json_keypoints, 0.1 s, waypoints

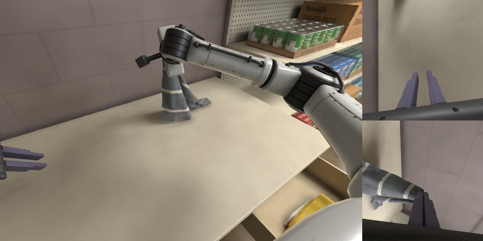R 711 -340 1127, 85 -34 -40, 42 -2 91, 2. L 654 135 920, 41 -40 -82, -90 -2 -44, 22. Base. Head -32 38. Camera 143 -46 1339, 67 -42 -62, -53 -85 0
{"right": {"points": [608.5, -299.1, 1175.1, 706.2, -339.3, 1117.1, 715.5, -339.8, 1137.5]}, "left": {"points": [604.5, 183.1, 1018.1, 635.1, 134.6, 910.7, 672.5, 135.4, 929.0]}, "base": [0.0, 0.0, 0.000], "head": [-0.560, 0.664]}

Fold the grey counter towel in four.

{"right": {"points": [596.6, -280.2, 1204.7, 695.1, -320.3, 1148.2, 703.4, -320.6, 1166.4]}, "left": {"points": [604.2, 183.4, 1017.6, 636.2, 134.6, 910.7, 673.4, 135.5, 929.5]}, "base": [0.1, 0.0, 0.000], "head": [-0.562, 0.664]}
